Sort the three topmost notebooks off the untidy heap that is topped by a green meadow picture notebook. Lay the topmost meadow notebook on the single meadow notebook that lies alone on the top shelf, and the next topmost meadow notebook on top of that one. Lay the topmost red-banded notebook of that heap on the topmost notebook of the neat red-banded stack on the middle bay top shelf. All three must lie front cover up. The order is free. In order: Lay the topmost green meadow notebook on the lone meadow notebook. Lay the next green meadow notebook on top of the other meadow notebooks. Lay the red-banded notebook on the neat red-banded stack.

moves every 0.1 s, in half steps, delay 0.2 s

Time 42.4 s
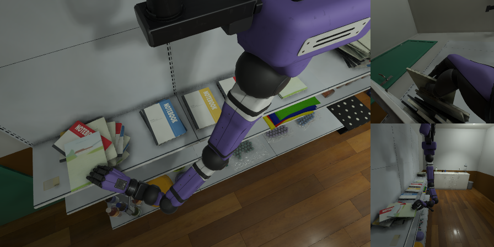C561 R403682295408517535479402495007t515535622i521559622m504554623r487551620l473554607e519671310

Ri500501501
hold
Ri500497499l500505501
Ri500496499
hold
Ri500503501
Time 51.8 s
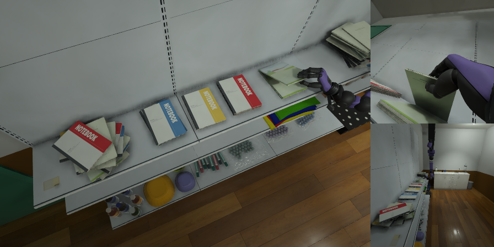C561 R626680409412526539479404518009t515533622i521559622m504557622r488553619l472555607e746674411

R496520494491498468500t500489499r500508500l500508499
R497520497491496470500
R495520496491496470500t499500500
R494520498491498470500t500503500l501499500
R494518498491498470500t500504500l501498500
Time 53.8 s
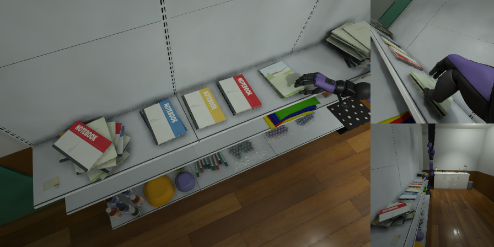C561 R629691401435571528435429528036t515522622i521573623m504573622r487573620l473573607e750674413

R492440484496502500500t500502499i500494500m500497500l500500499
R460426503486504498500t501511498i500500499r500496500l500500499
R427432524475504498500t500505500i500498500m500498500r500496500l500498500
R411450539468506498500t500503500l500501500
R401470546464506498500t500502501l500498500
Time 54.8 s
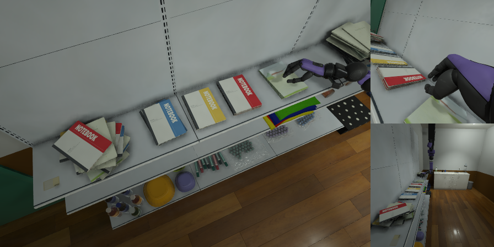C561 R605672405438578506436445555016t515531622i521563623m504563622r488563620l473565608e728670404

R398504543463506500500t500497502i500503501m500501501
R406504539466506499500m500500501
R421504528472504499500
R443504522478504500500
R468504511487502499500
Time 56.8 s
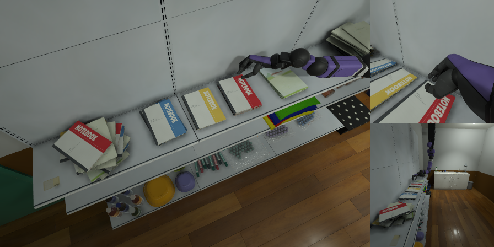C561 R555673411438575478441474576014t515533622i521562623m504562623r488563620l473564608e686658403

B556502500
B561502500
B564501500
B568501500
B570502500
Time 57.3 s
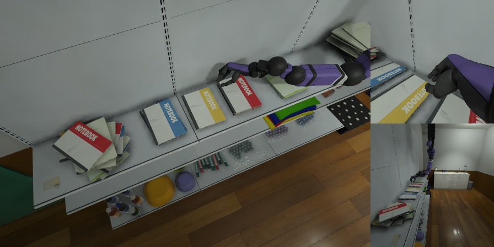C561 R529673400438575478441474576014t515533622i521562623m504562623r488563620l473564608e662658393

B573503500
B575502499
B578502499
B579502500
B579502500
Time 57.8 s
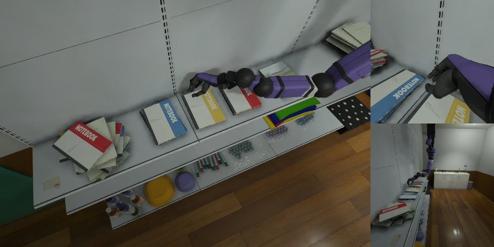C561 R495673386438575478441474577014t515533622i521562623m504562623r488563620l473564608e628658379

B579502500
B580502500
B580502500
B579502500
B577503500
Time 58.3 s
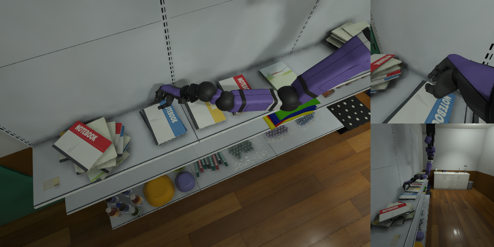C561 R457673371438575478441474576014t515533622i521562623m504562623r488563620l473564608e591658364

B575502500
B573502500
B571502500
B568502500
B565502500
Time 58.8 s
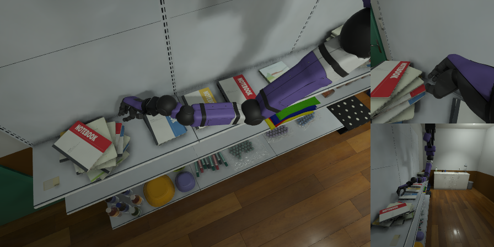C561 R422672356438575478441474577014t515533622i521562623m504562623r488563620l473564608e555658349

B561502500
B557501500
B552501500
B547502500
B543501500
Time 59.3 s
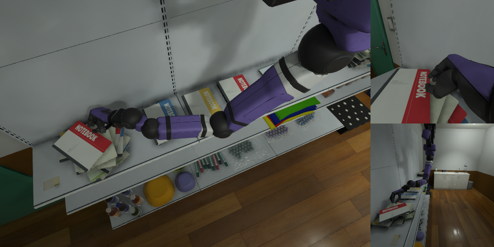C561 R393672344438575478441474577014t515533622i521562623m504562623r488563620l473564608e525658336

B538501499
B532501499
B526501500
B521500501
B516500500
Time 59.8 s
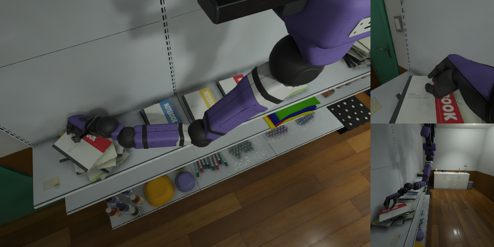C561 R375673336438575478441474577014t515533622i521562623m504562623r488563620l473564608e506658328

B510500500
hold
hold
hold
hold
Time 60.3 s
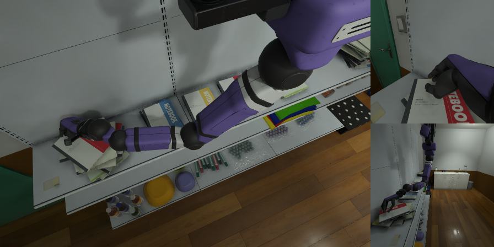C561 R369673334438575478441474577014t515533622i521562623m504562623r488563620l473564608e499658325

R497500501
R486504507
R472508516
R453514526
R441516532
R452512528
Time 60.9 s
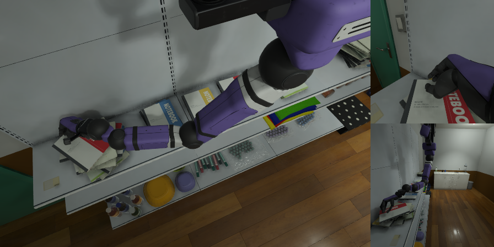C561 R367674336438575478441474577014t515533622i521562623m504562623r488563620l473564608e497656326

R469508518
R489514506
R495516502499500502500
R500512500
R503506499
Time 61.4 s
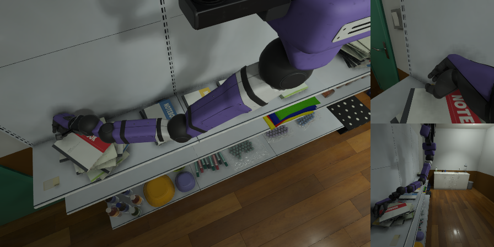C561 R357677341438575478441474577014t515533622i521562623m504562623r488563620l473564608e489650329

R511500494
R523500486
R536502487
R544502488l499501500
R553502492
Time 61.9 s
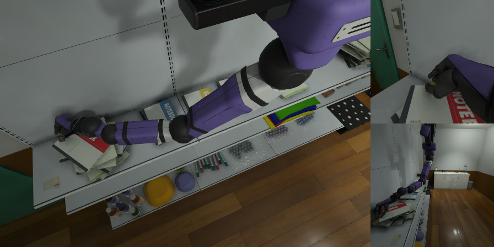C561 R359678340437575478441474577014t515533622i521562623m504562623r488563620l473564608e491652328

R557500489
R557500487l500499500
R556500484
R555502481500506500500
R551500480500512500500
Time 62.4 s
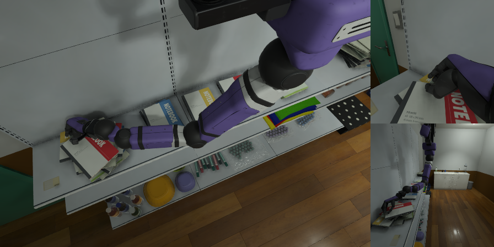C561 R372678337438575478441474577014t515533622i521562623m504562623r487563620l472565608e503660327

R541500478500514500500
R531498482501512498500t500496500i500503501m500504500r500503500l500503500
R516486492501508498500t500490500i500510501m500510500r500509500l500510500
R506472496502504501500i500509500r500509500
R506470492508500506500
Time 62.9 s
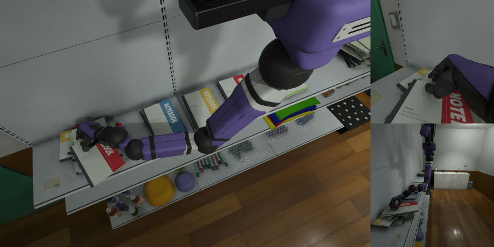C561 R384678333436575483448474581016t515532622i521563623m504563623r487564620l473565608e511664323

R515478478516496509500
R527484466525492512500
R532486463530492517500
R538490459532492517500
R540492460532492517500
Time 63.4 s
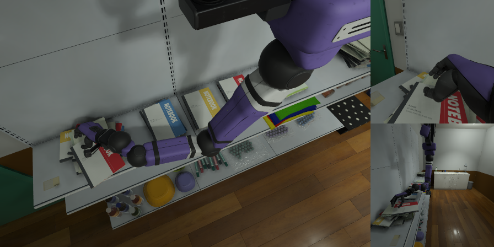C561 R387672329432573490449463577034t515523622i521572623m504572623r487573620l473574608e514666321

R540494460532492517500
R540496460532492517500
R540500460532492517500
R540500460531492519500
R540502460531492519500
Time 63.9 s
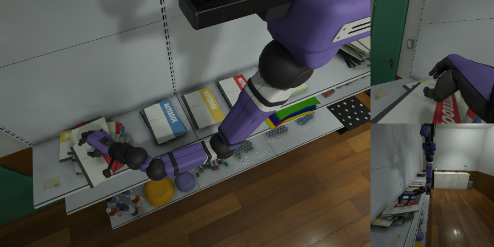C561 R397670319422563504451436560034t515523622i521572623m504572623r487573620l473574608e527670320

R540504460532492517500
R539504462532492517500
R539506462530492517500
R538508459530492517500
R538510459532492517500
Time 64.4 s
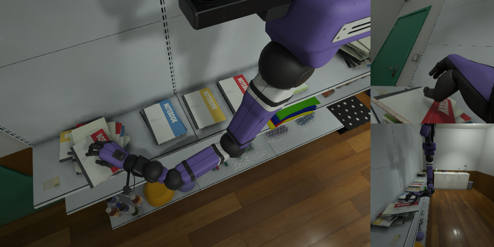C561 R407669310413547514460416535034t515523622i521572623m504572623r487573620l472574608e537672323

R536512461532492517500
R535514462532492517500
R534518460532492517500
R532526463530492517500
R524540467521494513500
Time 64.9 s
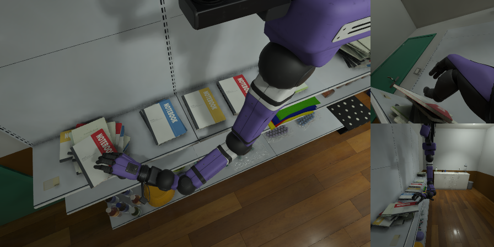C561 R416671300406529518472404508034t515523622i521572623m504572623r487573620l472574608e543673325

R517550475512496507500
R508546486
R503534499
R498520504
hold
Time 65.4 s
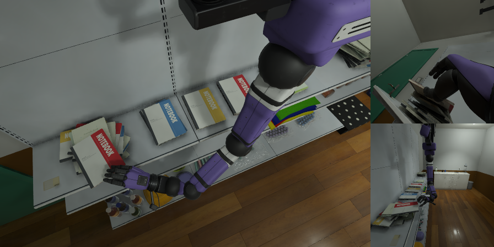C561 R422680293403517518481402491034t515523622i521572623m504572623r487573620l472574608e542673323

hold
hold
R494500510t500503500i500497500m500497500r500496500l500497500
R485500520500502500500t500505499i500499500m500498499
R474500532t501513497i500495500m500496499l500497500
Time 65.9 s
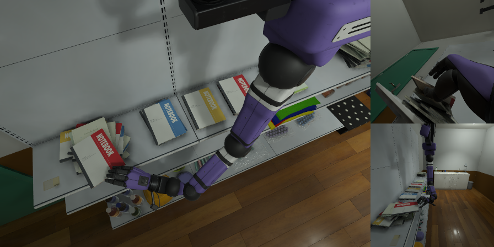C561 R422683293403517518481402491034t515523622i521572623m504572623r487573620l473574608e541673322

R469500533501502498500t500503499i500499500m500499500
R475500531t500507498i500496499m500497499
R484500519t499494501i500501500m500500501
R492500510
hold
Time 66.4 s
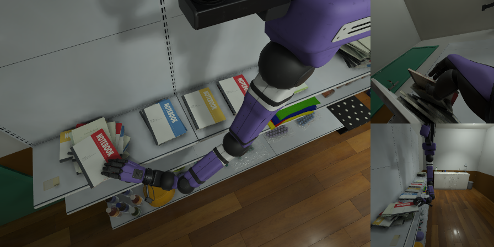C561 R416683300404518520480402491019t516533620i521567622m504568622r487569620l473571608e539673323

Rt500498501
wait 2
Rt500505500i500496500m500493499r500494500l500495500
hold
Rt500505500i500496500m500494500r500493500l500495500
Rt500504500i500496500m500495500r500494500l500495500
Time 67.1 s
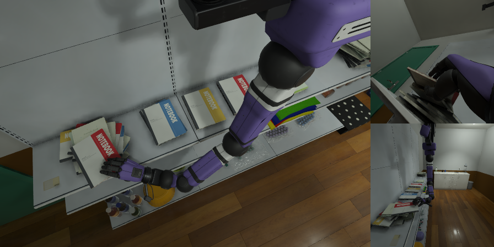C561 R415683301404518519480402491025t515528622i521568623m504567623r487568620l473570608e539673324

Rt500504500i500496499m500495500r500494500l500495500
Rt500504500i500495499m500495500r500493499l500495500
Rt500504500m500495500r500494499l500495500
Rt500504500i500499500m500495500r500495500l500494499
Rt500499500m500496500l500494499
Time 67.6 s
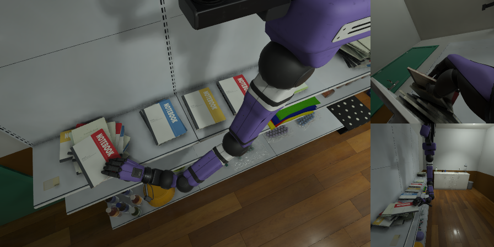C561 R415683301404518519480402491009t515535622i521561622m504557623r487557620l473561608e539673324

Rm500499500
Rl500499500
Rt500502500i500504501m501499500
Rt501511497i500499500m501496499r500501500
Rt502519492i500494498m501494497
Rt502523489i500489497m500491496
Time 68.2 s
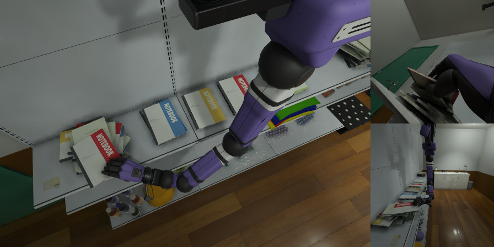C561 R415683301404518519480402491008t515534622i521561622m504554623r487552620l473554607e539673324

Rt502520491m500490495
R501492498499500502500t502520491m501488494r500498499
R499478497i499494498r500499500
R497456501499506502500
R495434507500512504500
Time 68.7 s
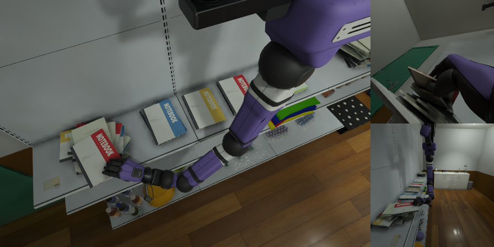C561 R415683301403517520481402491001t516539621i521557621m503554624r487553620l473554607e539673324

R490420513503522508500
R486422523505530509500t501518492i500492498
R481434531504532510500
R478448538506532511500t499516493i500488497
R476464542507528509500
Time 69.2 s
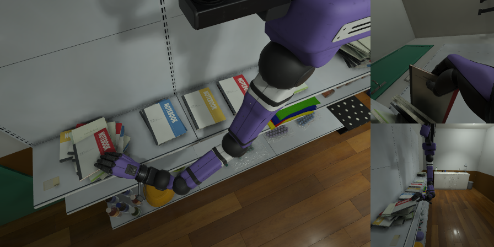C561 R414667304406513533484402492000t517541621i520560622m505553623r487552620l473554607e537672322

R479480535504522506500
R488494525503514503500
hold
hold
hold
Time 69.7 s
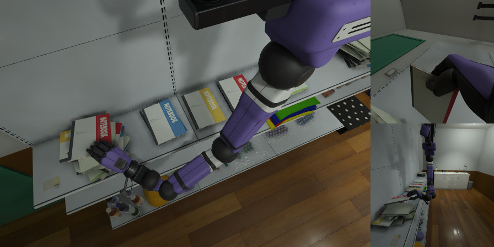C561 R409659314415505552488401491000t517540621i521558622m505552623r487552620l473554607e527670316

hold
Rt498517492i500490497
B496500500
B490500500
B483500500
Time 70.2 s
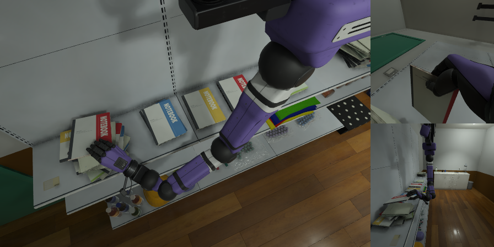C561 R409659314415505553488401491000t517540621i521558622m505552623r487552620l473554607e527669316

B476499500
B469499500
Rt497517492m500491495 B462499500
B456499500
B450499500
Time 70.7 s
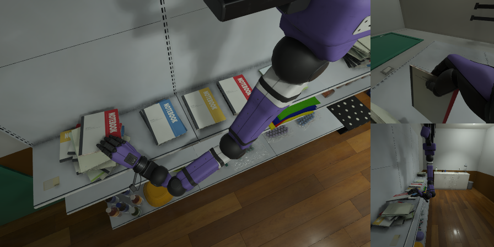C561 R419659318415505553488401491000t517540621i521558622m505552623r487552620l473554607e536669320

B445499500
B440498500
B435498500
B431498500
B428498500
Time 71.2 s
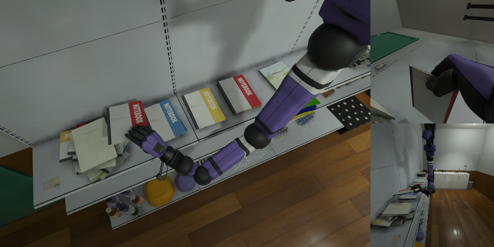C561 R444659329415505553488401491000t517540621i521558622m504552623r487552620l473554607e559669330

Rt496517492 B426498500
B424498500
B422498500
B422498500
B422498500
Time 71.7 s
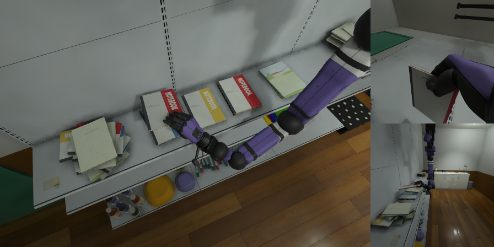C561 R479659343415505553488401491000t516540621i521558622m504552623r487552620l473554607e593669344

B423497500
B424497500
B426498500
B429499500
B433498500
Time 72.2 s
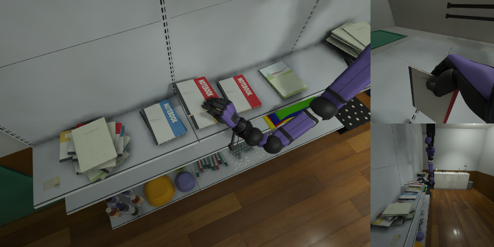C561 R515659358415505553488401491000t516540621i521558622m504552623r487552620l473554607e630669359

B437498500
B442498500
B447499500
R497498501t496516493m501490495 B452499500
B458499500
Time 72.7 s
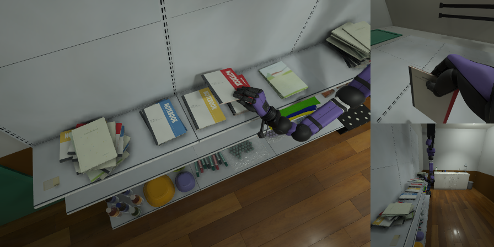C561 R545659371415505553488401491000t516540621i521558622m504552623r487552620l473554607e661669372

B464499500
B471499500
B478499500
B486499500
B493500500
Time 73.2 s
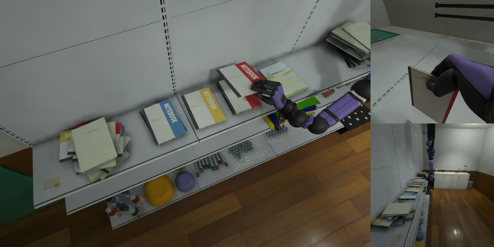C561 R563659378415505553488401491000t516540621i521557622m506553623r487552620l473554607e680669380

hold
hold
hold
hold
R498512510494502498500
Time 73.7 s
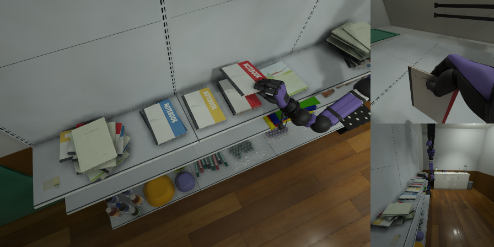C561 R565659379415505553488401491000t516540621i521557622m506553623r487552620l473554607e683669381

R496528520487504495500
R492550529478506491500
R492562529475506488500
R492564525479504489500
R497556518486504492500t497512495i499493498m499492496
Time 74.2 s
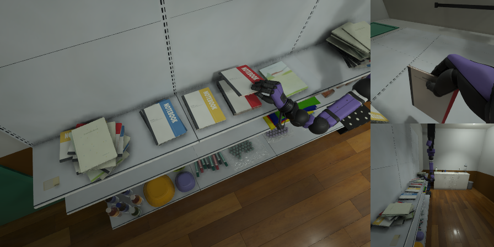C561 R564666383417515554484401502000t516539621i521557622m506553623r487552620l473554607e681669380

R498540510493502497500t499504499i500498500m500497499
R497524503t500499500i500501500m501501500r500501500l500501500
R498514499t500498500i500502501m501503500r500503500l500502500
R498508495499500497500t499497500i500503501m501504500r500504500l500504501
R499510493494500489500t500497500i500504501m500504500r500505500l500505501
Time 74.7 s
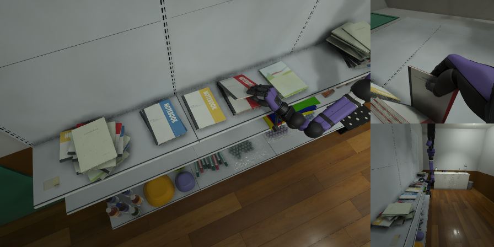C561 R563677387419523554480403511004t517537622i521558622m506554624r487553620l473555607e677667377

R500514496486502481500t499488500i500511501m500514500r500511500l500510501
R497518497482502475500t499483499i500512500m499514499r500515500l500513500
R495518496482500475500t499483499i500509500m499513499r500511499
R497520497483500473500t499488498i500504499m499506499r500509500l500509499
R497520497483500473500i500501499m499503500
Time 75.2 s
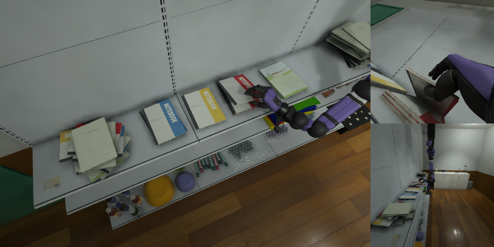C561 R562681385423539551467408521033t515522622i521571624m505569623r487568620l473568608e679667378

R495520496482500475500t500499499
R496520500482500475500t500503500
R497518503481502473500t500505500
R497514503482502475500t500506500
R497508501489500485500t500504501
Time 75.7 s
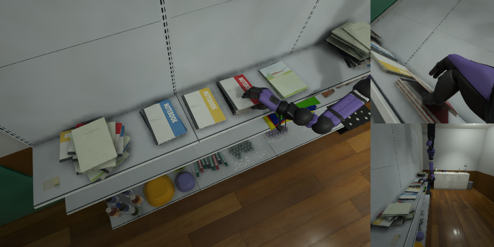C561 R562687384434562543448421534043t515515620i521573623m504573623r487574620l473575608e681669379

Rt500503501
Rt500503501
hold
Rt500502500
Rt500502500
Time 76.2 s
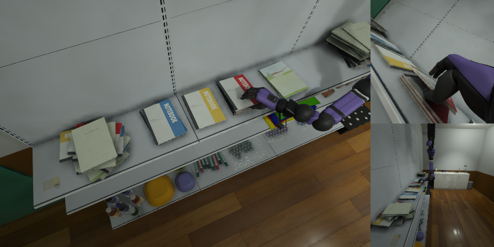C561 R562689385441570539441429539038t515520622i521573623m504573623r487574620l473575608e681668379

R501500492498500499500
R505498483
R512498470
R516500466
R519500458
R520498456t500496500i500503500m500503500r500503500l500503499
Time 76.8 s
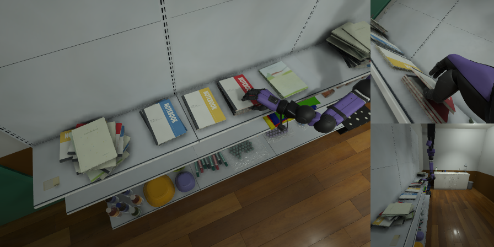C561 R563689382441571539441429539036t515522622i521573623m504573623r487574620l473575608e681668378

R524484456500498500500t500487500i500512500m500511500r500511500l499511498
R525468460500496500500t500489500m500511500r500511500l499511498
R523440464500484500500
R518416466500474500500
R514404476500468500500
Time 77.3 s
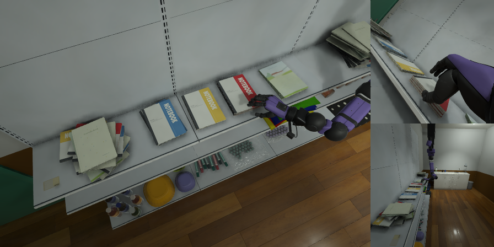C561 R569686371440571538441429538055t515512622i521583623m504582623r487583620l472584606e682668374

R506406481500468500500
R499422491500472500500
R498442495500480500500
R499466497500488500500
hold
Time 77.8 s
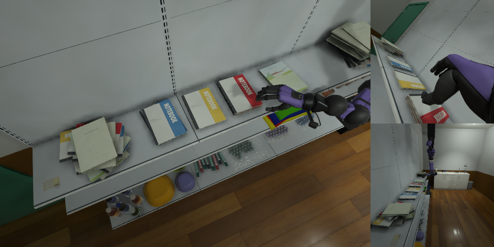C561 R571665364433571522433430523059t515510622i521585623m504585623r487585620l472587605e689671381

hold
hold
hold
hold
hold
